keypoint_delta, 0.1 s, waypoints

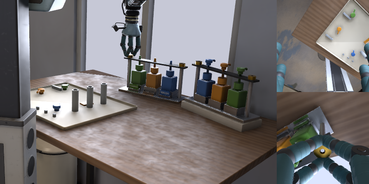R -19 313 1687, 0 100 0, -52 0 86, 0, tips 19 -5 130, 19 4 129, -19 4 130, -19 -3 129. L -472 26 1594, 0 100 0, 100 0 -9, 112, tips 19 66 131, 19 -66 131, -19 -66 131, -19 66 131. Base. Camera 478, 2 28 96, 100 -6 0

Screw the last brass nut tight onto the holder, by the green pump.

R500500500508500486492500512t500483502i500517502m500516501r500482502 L499500500500500500500500500 B500500500
